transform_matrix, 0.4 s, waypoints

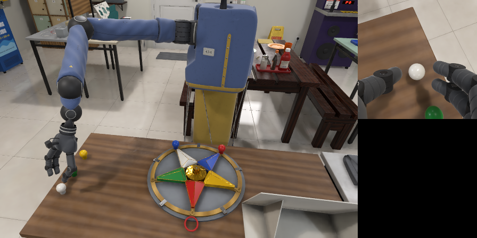R 968 -533 102, 45 -15 -88, -32 -95 0, 47, tips 0 -36 176, 15 34 178, -15 35 178. Base. Camera 1482 84 830, -80 -19 -57, -24 97 1
matrix: 0.833 -0.320 0.451 0.968 -0.282 -0.947 -0.151 -0.533 0.476 -0.002 -0.880 0.102; gripper: 0.047; thumb: 0.000 -0.036 0.176; index: 0.015 0.034 0.178; middle: -0.015 0.035 0.178
base: 0.000 0.000 0.000

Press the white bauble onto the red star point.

matrix: 0.823 -0.328 0.463 0.978 -0.286 -0.945 -0.160 -0.538 0.490 -0.001 -0.872 0.098; middle: -0.015 0.034 0.178
